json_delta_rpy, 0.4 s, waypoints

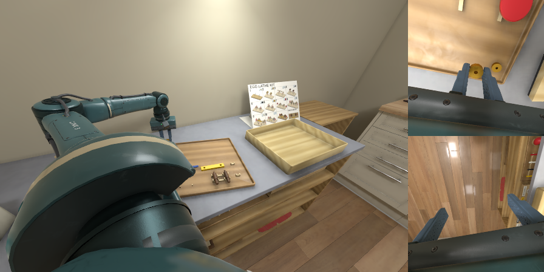R 479 -96 334, 0 0 -100, 0 100 0, 110. L 220 645 92, 1 1 -100, -92 39 0, 24. Base. Head 57 34. Camera 77 74 497, 45 69 -56, 84 -54 0

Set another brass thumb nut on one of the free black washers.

{"right": {"position": {"x": 0.4, "y": 0.3, "z": -0.2}}, "left": {"position": {"x": -8.0, "y": -19.8, "z": 13.0}, "rotation": {"roll": -0.3, "pitch": 0.2, "yaw": 0.0}, "grip": 0.00}, "base": {"forward": -0.1, "left": 0.0, "turn_left": 0.0}}
